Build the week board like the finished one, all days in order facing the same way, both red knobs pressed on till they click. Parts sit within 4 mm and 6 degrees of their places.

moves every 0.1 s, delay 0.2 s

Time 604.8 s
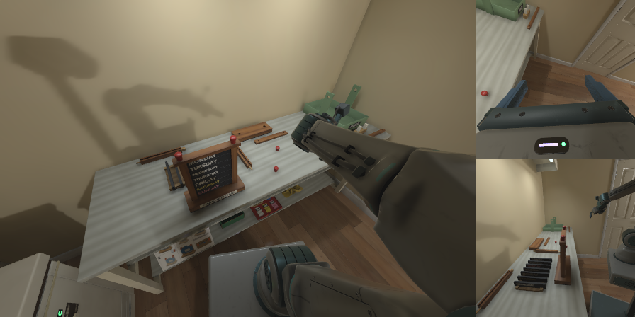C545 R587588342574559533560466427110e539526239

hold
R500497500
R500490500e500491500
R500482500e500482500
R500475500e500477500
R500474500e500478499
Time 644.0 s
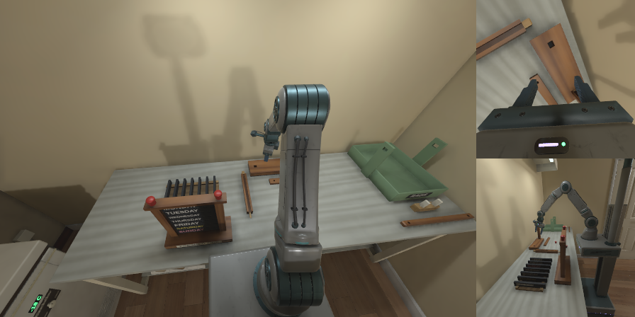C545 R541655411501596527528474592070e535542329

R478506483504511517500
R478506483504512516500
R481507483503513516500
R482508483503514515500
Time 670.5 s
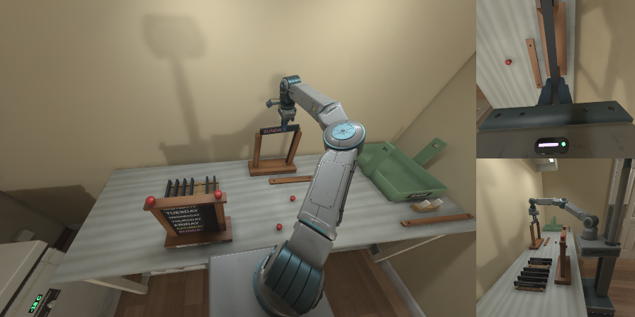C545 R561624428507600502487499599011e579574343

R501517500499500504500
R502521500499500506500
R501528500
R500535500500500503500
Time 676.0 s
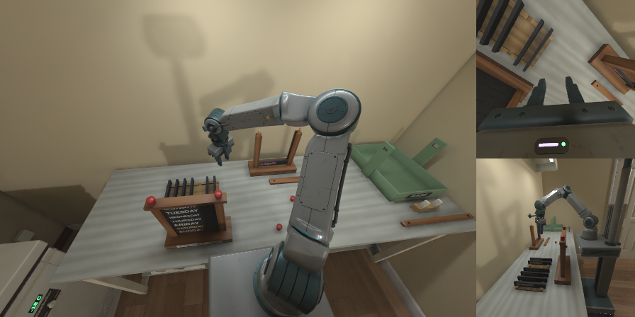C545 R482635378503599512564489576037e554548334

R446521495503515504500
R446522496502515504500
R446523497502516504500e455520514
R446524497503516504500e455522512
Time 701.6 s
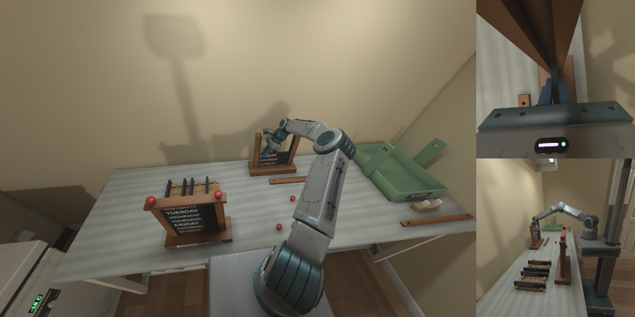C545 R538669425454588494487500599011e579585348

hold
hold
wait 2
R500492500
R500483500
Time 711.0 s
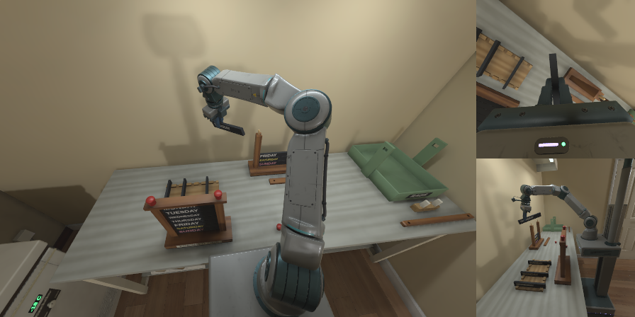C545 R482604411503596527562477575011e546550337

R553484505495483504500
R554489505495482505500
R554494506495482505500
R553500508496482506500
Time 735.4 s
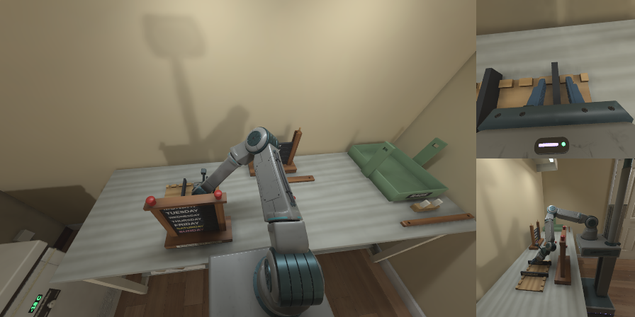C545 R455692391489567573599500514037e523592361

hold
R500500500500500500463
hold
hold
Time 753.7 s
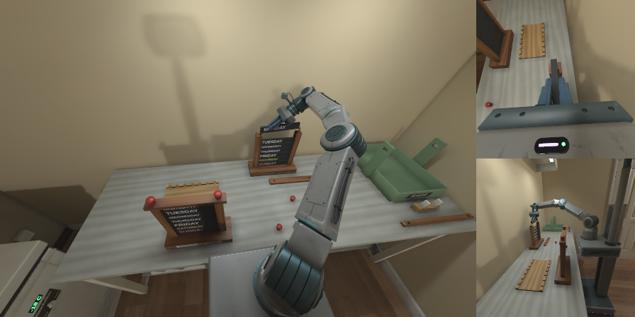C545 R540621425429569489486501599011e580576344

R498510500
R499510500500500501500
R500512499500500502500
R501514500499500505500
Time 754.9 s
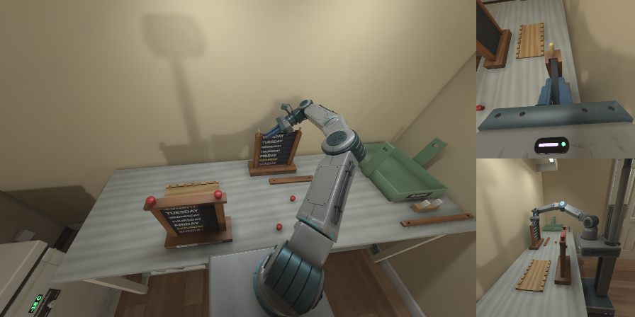C545 R540632425424565489487501599011e584582345

hold
hold
hold
hold
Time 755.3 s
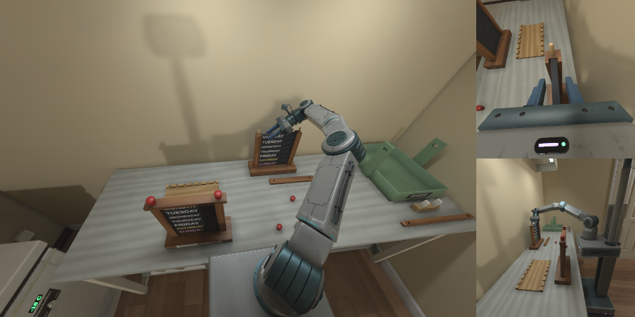C545 R540632425424564489487501599037e584582345

hold
R500492500
R500483499
R500472497501498498500
R501468494502495496500
R501472490504491494500
R502481485506487492500
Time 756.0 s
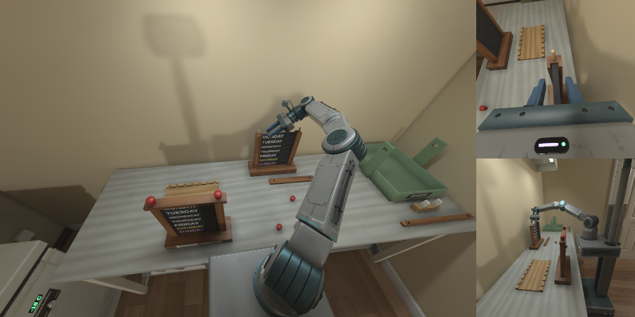C545 R540626425425565489486501599037e583580344

R503488481507485490500
R504491480507484490539e497483491
R505493479506483490500
R505494479506483491500
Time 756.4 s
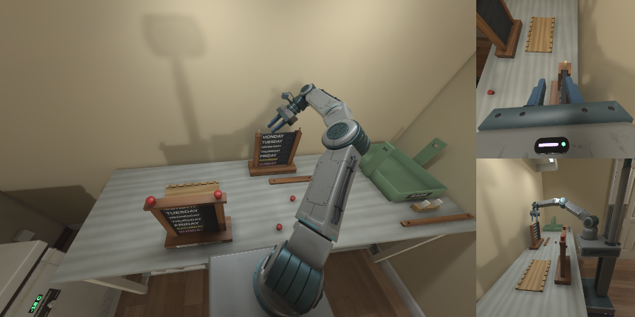C545 R541618419435574483470496595037e579572342

R506495479505482491500
R506495479505482491500
R507496479505482492500
R508497479504482492500
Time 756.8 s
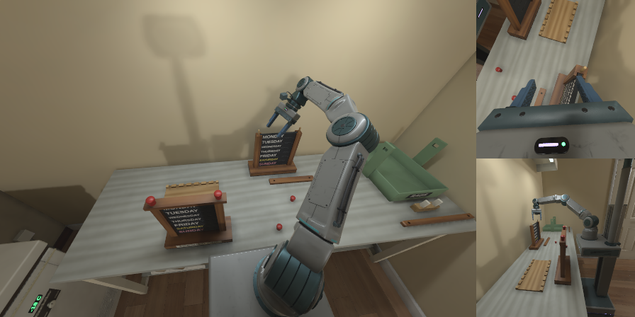C545 R544615411450583476448493585076e578564337

R509498479504482492500
R509500480503481493500e500487488
R510502480503481493500e502488488
R511503480502481493500e501489488
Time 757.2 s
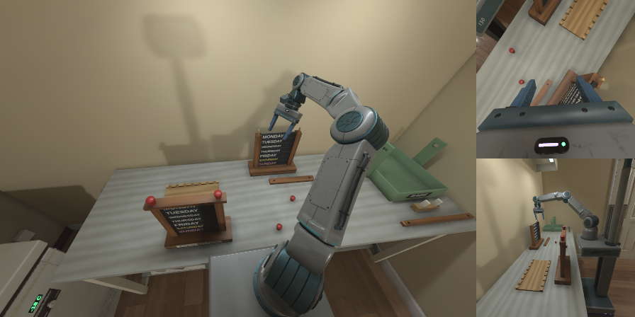C545 R547614402467590471427495568076e576557332

R511505481502481493500
R512508483501481494500
R514510485501481494500
R515512487501481494500
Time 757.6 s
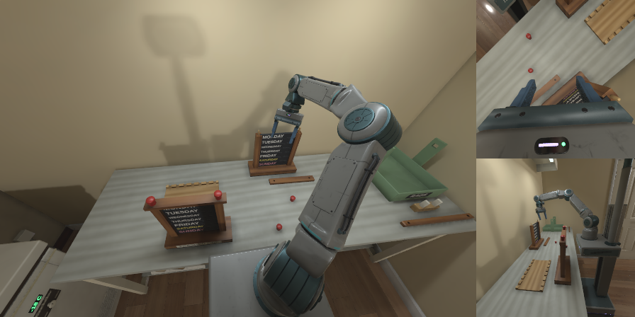C545 R552615394484593468411501546076e577553327

R514513489500480494500
R513515491499480495500
R513516493499481495500e503502499
R514517495499481495500e504503500
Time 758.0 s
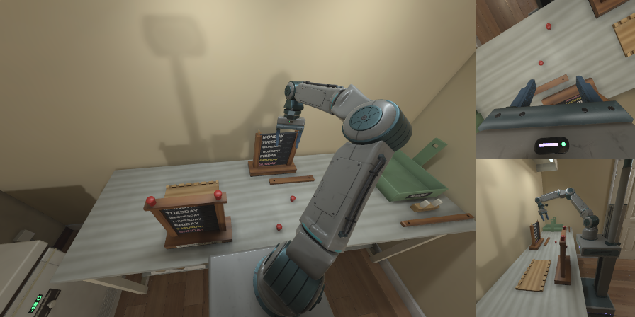C545 R557620389501594467402508520076e577550325

R514517497499480495500e503504502
R513518499498480495500e502504503
R513518500497481495500e502505505
R513518500497481495500e502505505
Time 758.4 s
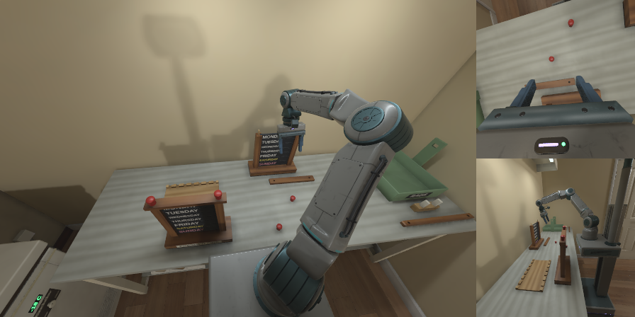C545 R563627387516593467401515492076e578551325

R512518502497481495500e502506506
R511518503497480495500e501507506
R511518504496481495500
R511518504496481495500
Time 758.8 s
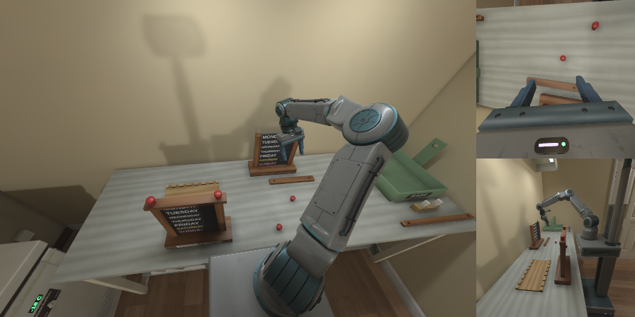C545 R568634387531590470408520465076e579554327

R511518505495481496500
R511518505495481496500
R511518506495481495500
R510517507495481495500e502510508
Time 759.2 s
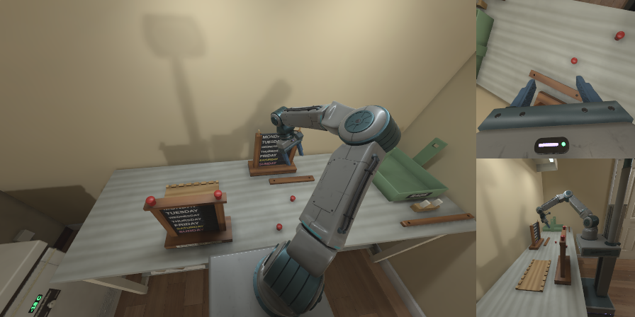C545 R573641389545586475423523441076e579556330

R510517508494481495500
R509518508494481496500
R509518508494481495500
R509517508494482495500
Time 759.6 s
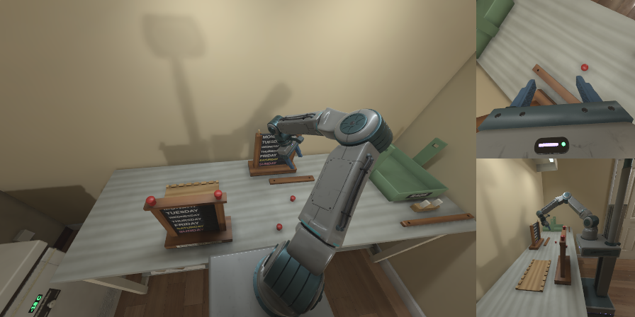C545 R577649392556581482443522421076e580560333

R509517509493482495500
R509517509493482495500e502512508
R508517509493481495500
R508517510493482495500
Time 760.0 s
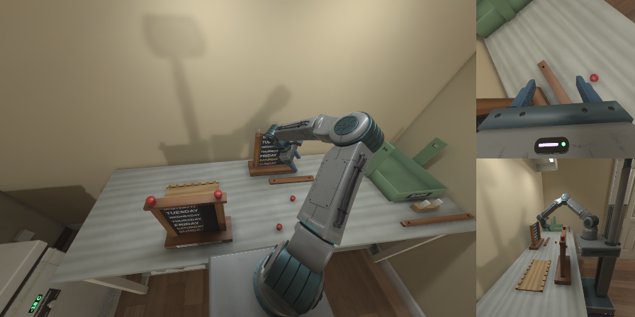C545 R581656395565575490467516407076e579564337

R508517510493482495500
R507517510493483495500
R506516508494485496500
R504514507495488496500e502511506
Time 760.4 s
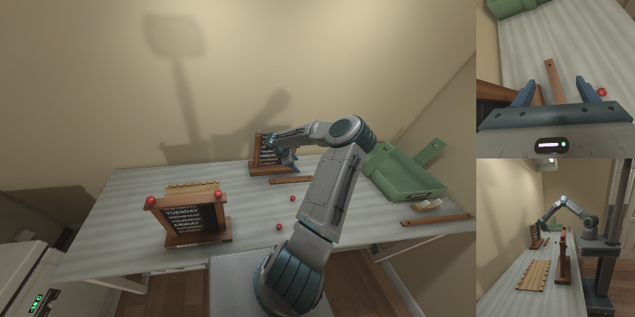C545 R584663400571570501493508401076e579569340

R503511504497493498500
R502508502498496499500
hold
hold
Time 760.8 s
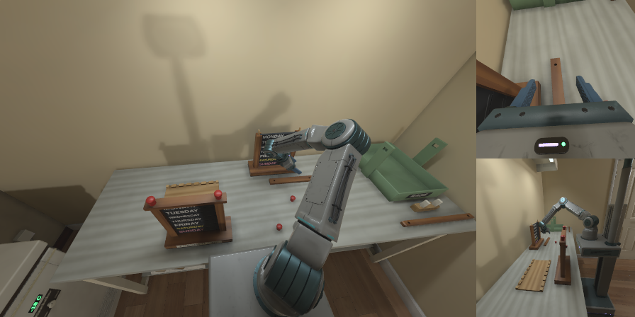C545 R586669402574567508511500401076e579573342

hold
R500500500
R500501500
R500508500
R500517500
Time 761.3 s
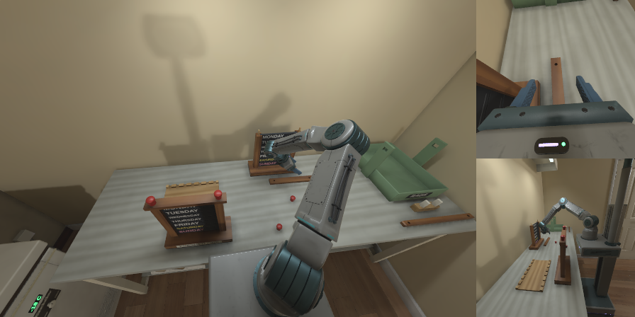C545 R586670403574567509512499401076e579573343

R500531500
R499541500e502530514
R499544500
R500540500501500500500
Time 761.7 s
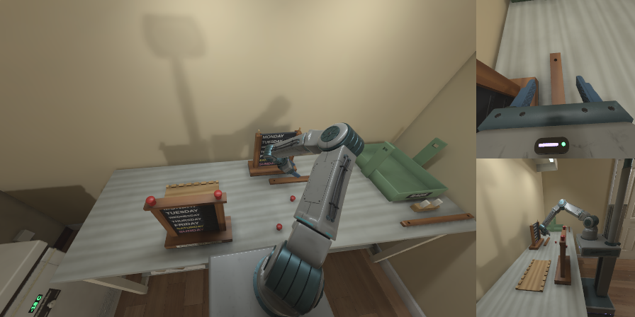C545 R586679403574567508512499401076e579577345

R500532500
R499525500
R500515500e501514504
R500508500
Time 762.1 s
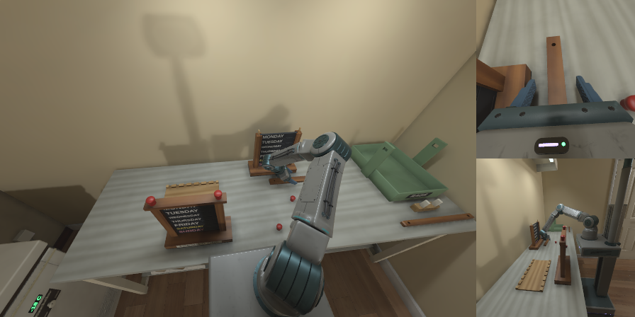C545 R586694403574566509512500401076e579589350

R500503500
hold
hold
hold
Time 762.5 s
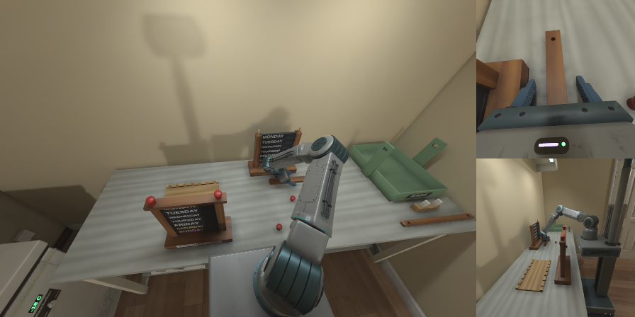C545 R586697403574567509512500401076e579593351

R500500499500500500460
R500500500500500500460
R501500500500500500460
R500500500500500500460
hold
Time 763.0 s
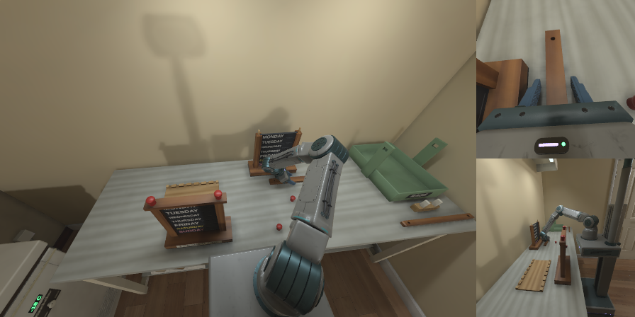C545 R586697403574567509512500401040e579593351

hold
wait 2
R500495500
R500489500
R500479500
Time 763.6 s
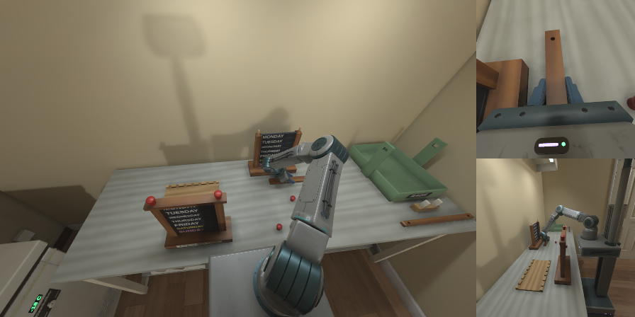C545 R586697403574567509512500401035e579593351

R500470500e502478491
R500459500e502472488
R501453500e501467485
R500448500499500500500e499463483
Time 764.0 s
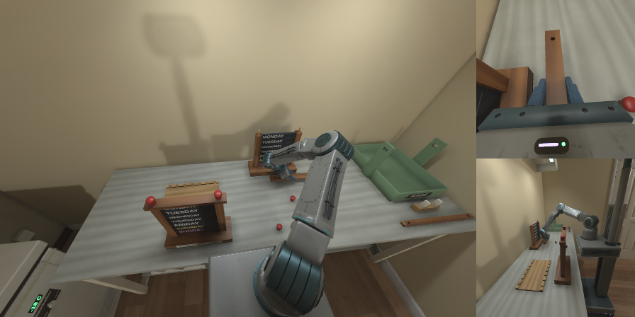C545 R586688403574567509512500401035e579587349

R500446500e499463480
R500444500499498501500e498463478
R500445500498496501500e498463475
R498445501498495501500e496465476
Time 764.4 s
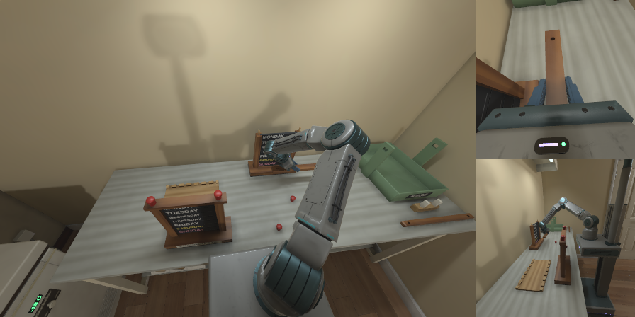C545 R586667403574567509512499401035e579573342

R496445503498496501500e494469477
R493446506498497501500e491473480
R491447508e489478485
R485450512e486483493
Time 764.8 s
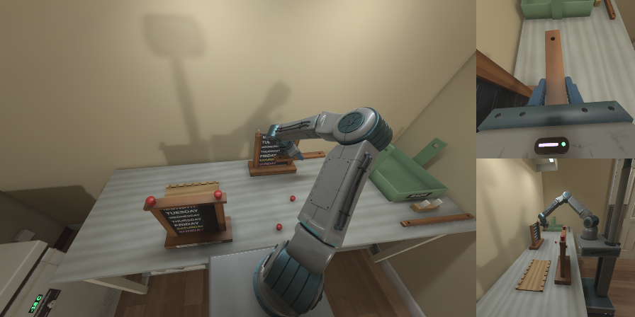C545 R585644403572569511518497402035e578559332

R481452516501501499500e483489500
R475457521502503498500
R472462525502504498500
R468469530502504498500
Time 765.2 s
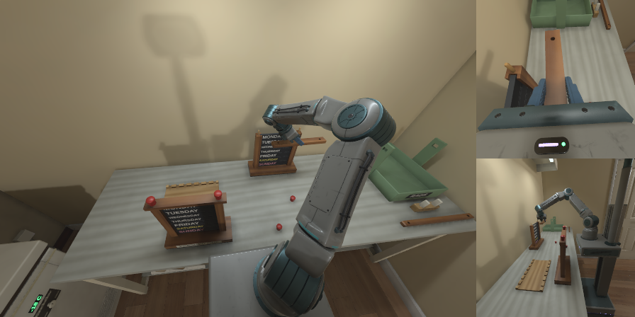C545 R579624409572568511518497402035e573551329

R466476531502504499500
R467486531e474519528
R472495527501501499500e478521526
R482506520
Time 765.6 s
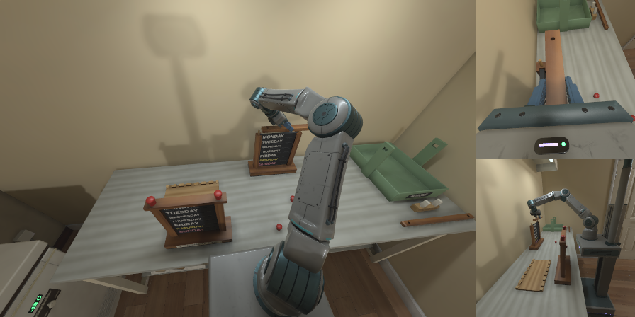C545 R565612420574567509512499401035e562554337

R490511512
R496510505
R498506501
hold
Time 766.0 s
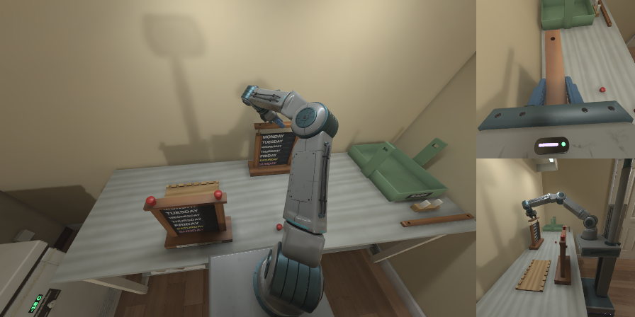C545 R558614428574566509512499401035e555562345

hold
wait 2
R500502499
R500504499501499500500
R500505499
